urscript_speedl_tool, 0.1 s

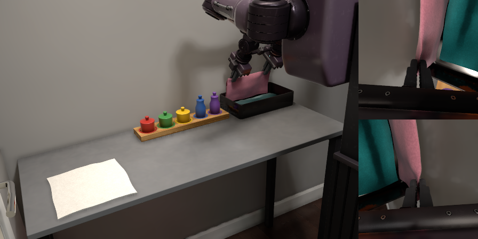R 376 506 1635, -24 84 49, -37 -54 75, 4. L 213 506 1556, -24 84 49, 37 55 -75, 4. Base. Camera 646, -3 41 91, 100 7 0

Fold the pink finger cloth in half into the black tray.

speedl(in_tool([0.001, 0.000, 0.005, 0.00, 0.00, 0.00]), a=5) # right
rq_move(244) # right
speedl(in_tool([0.000, 0.000, 0.000, 0.00, 0.00, 0.00]), a=5) # left
rq_move(246) # left
set_base([0.000, 0.000, 0.00])
